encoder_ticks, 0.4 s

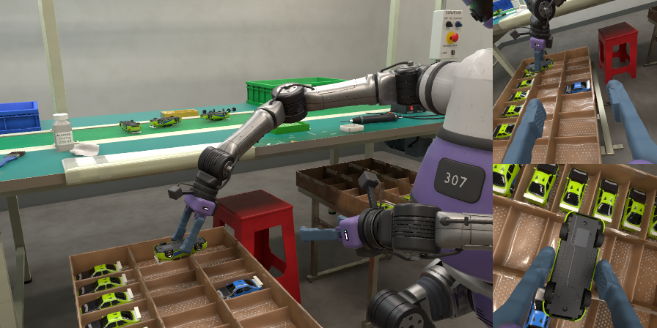R joints 80 39 -103 65 -105 45 35, 687 -338 607, 47 1 -88, 1 -100 0, 50. L joints 71 37 -90 96 137 -26 110, 501 -14 730, 9 -93 -35, -100 -9 0, 78. Torso joints 19. Camera 963 601 1074, -42 -87 -27, -90 44 -2
2960,2496,874,2787,849,2560,2447,50,2852,2472,1022,3138,3602,1753,3301,78,19

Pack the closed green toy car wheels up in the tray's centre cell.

2904,2412,869,2696,811,2524,2509,38,2852,2472,1023,3138,3602,1752,3301,78,19
